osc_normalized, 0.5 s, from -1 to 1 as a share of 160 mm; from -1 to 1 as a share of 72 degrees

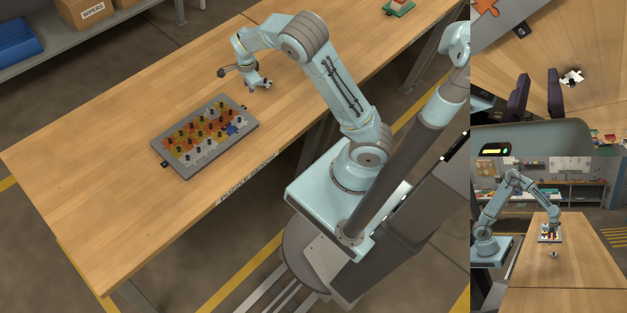R 544 41 85, -3 -9 -100, 96 -28 0, 26. Base. Camera -117 735 1060, 39 -38 -84, -68 -73 1

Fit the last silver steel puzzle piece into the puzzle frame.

[0.080, -0.577, -0.042, 0.056, -0.011, 0.022, 0.27, 0.000, 0.000, 0.000]
